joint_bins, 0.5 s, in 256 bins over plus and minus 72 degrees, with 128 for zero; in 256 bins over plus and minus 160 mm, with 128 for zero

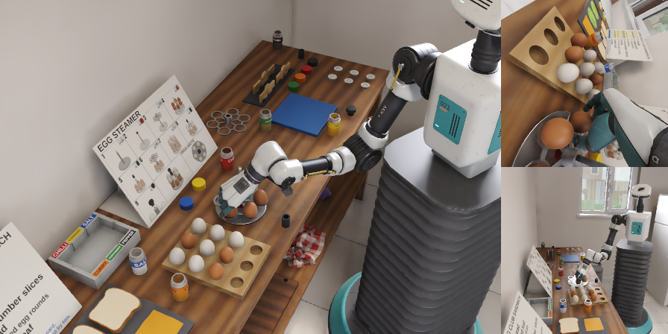R joints 13 11 98 -2 -68 -20, 517 -352 52, 7 -42 -90, 97 23 -3, 32, tips 15 14 124, 15 79 125, 7 44 72, -10 41 63, -22 40 57. Torso joints 325. Base. Camera 1077 674 1268, -39 -63 -67, -85 53 -1

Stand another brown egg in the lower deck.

129 129 132 129 123 128 86 128 128 128 128 128 128 128 128 128 128 127 130 128 128 129 128 128 128 128
